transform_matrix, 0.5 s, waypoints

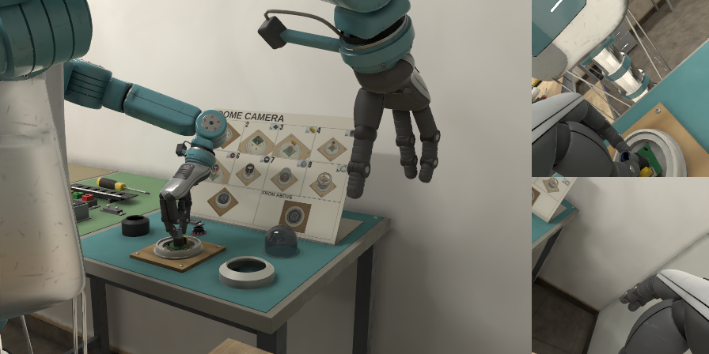R 313 -473 274, 0 0 -100, 100 0 0, 96, tips 15 -12 123, 21 106 124, 4 106 125. L 414 66 54, 0 -1 -100, 96 29 0, 3, tips 15 -34 124, 16 -60 125, 7 -45 63. Base. Camera -136 -744 392, 68 69 -23, 71 -70 1
right matrix: 0.000 1.000 0.000 0.313 1.000 0.000 0.000 -0.473 0.000 0.000 -1.000 0.274; gripper: 0.096; thumb: 0.015 -0.012 0.123; index: 0.021 0.106 0.124; middle: 0.004 0.106 0.125
left matrix: -0.293 0.956 0.000 0.414 0.956 0.293 -0.007 0.066 -0.007 -0.002 -1.000 0.054; gripper: 0.003; thumb: 0.015 -0.034 0.124; index: 0.016 -0.060 0.125; middle: 0.007 -0.045 0.063
base: 0.000 0.000 0.000

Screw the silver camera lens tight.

right matrix: -0.001 1.000 0.000 0.313 1.000 0.001 0.001 -0.473 0.001 0.000 -1.000 0.274
left matrix: 0.132 0.991 -0.001 0.414 0.991 -0.132 -0.001 0.067 -0.001 -0.001 -1.000 0.053; gripper: 0.000; thumb: 0.016 -0.045 0.121; index: 0.017 -0.050 0.122; middle: 0.007 -0.045 0.064
